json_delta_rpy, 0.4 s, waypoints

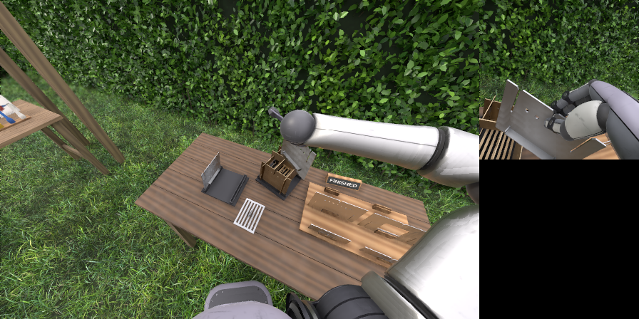R 497 -242 1142, 37 1 -93, 30 -95 11, 0, tips 13 33 104, 20 43 104, 6 43 105, -9 36 47. Base. Camera 129 -10 1497, 66 -6 -75, -9 -100 0

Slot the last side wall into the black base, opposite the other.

{"arm": {"position": {"x": 18.5, "y": 101.9, "z": -18.4}, "rotation": {"roll": -0.1, "pitch": 0.0, "yaw": -19.4}, "thumb": {"thumb_x": 2.0, "thumb_y": 12.0, "thumb_z": -5.0}, "index": {"index_x": -1.3, "index_y": -4.9, "index_z": -2.0}, "middle": {"middle_x": -1.0, "middle_y": -7.0, "middle_z": -4.0}, "ring": {"ring_x": 0.0, "ring_y": 0.0, "ring_z": -0.1}}, "base": {"forward": -0.2, "left": 0.1, "turn_left": 0.0}}
